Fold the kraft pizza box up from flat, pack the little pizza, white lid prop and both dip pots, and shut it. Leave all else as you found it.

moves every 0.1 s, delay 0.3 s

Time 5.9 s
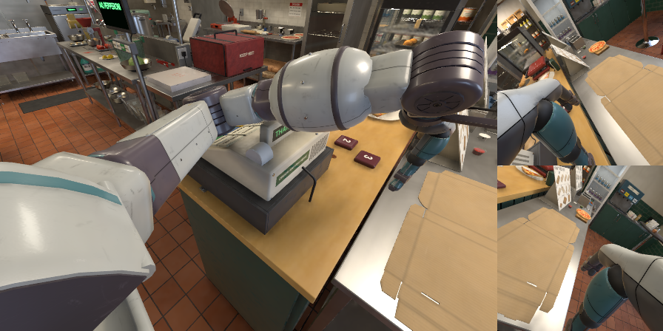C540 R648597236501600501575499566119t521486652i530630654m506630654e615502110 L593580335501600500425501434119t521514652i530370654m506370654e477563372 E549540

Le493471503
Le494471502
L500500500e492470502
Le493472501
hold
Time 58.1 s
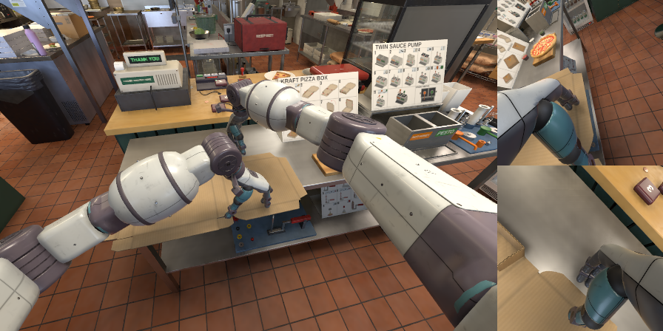C543 R493644425523586453462552577052t521522653i530594655m506594654e557571340 L502644347481598489415479453119t521514652i530370653m506370654e392604288 E489542

R500502498 L500508500
R502502493
R503502486
R506502483e525502498
R505501483 L500498501
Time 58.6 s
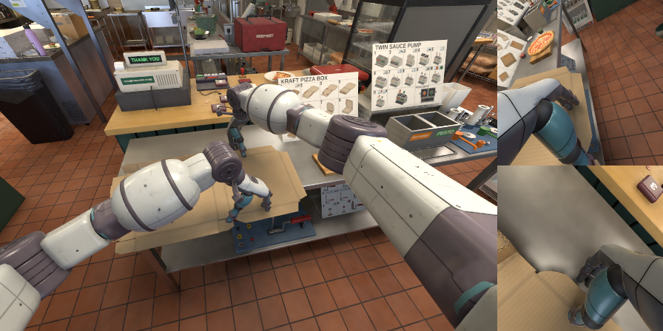C543 R493646425523586454462551577052t521521653i530594655m506594654e558572340 L502649348482598490414480452119t521514652i530370653m506370654e392607286 E489542

L499483508501500499500m500499500
R500501496 L498470518502501497500e499484510
L496470536503502495500
L495482550503502493500
L495498558503502492500
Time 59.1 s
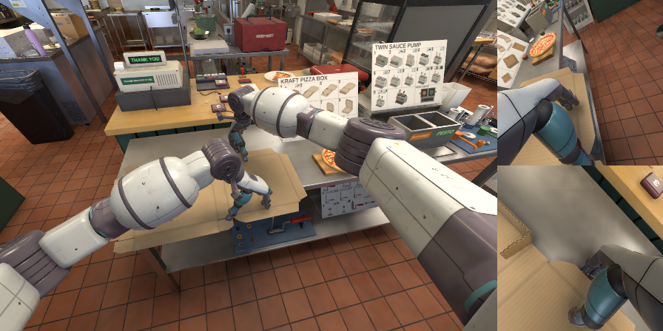C543 R495646418523586454462551577052t521521653i530594655m506594654e568573339 L502645350483598491414481452119t521514652i530370653m506370654e392607286 E489542

R501501501 L496508556504502492500
L497520544504502493500
L497528529504501494500
L498531514
L498528506503500498500
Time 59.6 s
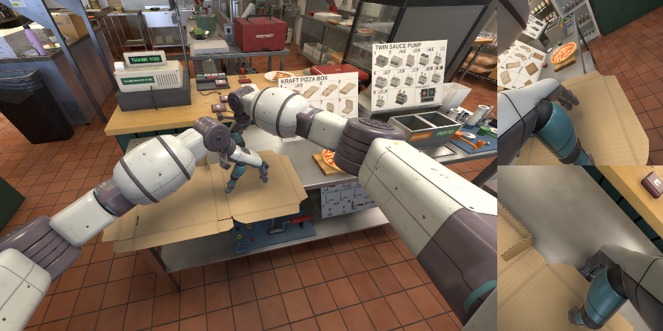C543 R495646418523586454462552577052t521521653i530594655m506594654e567573339 L500641374495600496411494455119t521514652i530370653m506369654e396602292 E489542

L500523502
Ri500498500 L499524500
L499522500e502502500
Ri500496499 Lm498497502
Ri500495499m500499500
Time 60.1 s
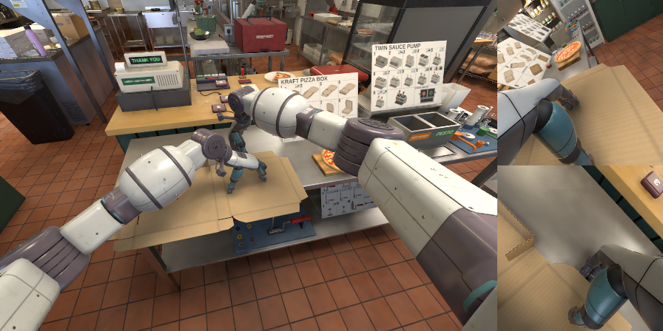C543 R495646419523586454462552577054t521521653i530597655m506595654e567574340 L501650382503600503410503456119t521514652i530370653m507372653e399608290 E489542

Lt500499500m498496502
Ri500495500 Lm498495502
Lt501498501m497495502
Ri501495500 Lm497495502
Ri501494500m500499500 Lt501497501m497494502
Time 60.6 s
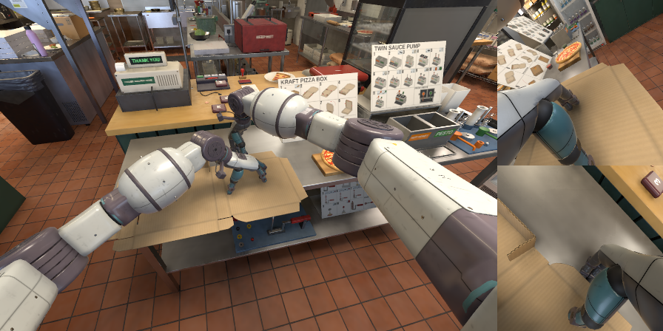C543 R495647419523586454463552577053t521521653i529596654m506595654e567574340 L501651382503600504410504456119t521515651i530370653m507372653e398609290 E489542

hold
Lm497493501
hold
Ri500494500 Lm497493501
hold
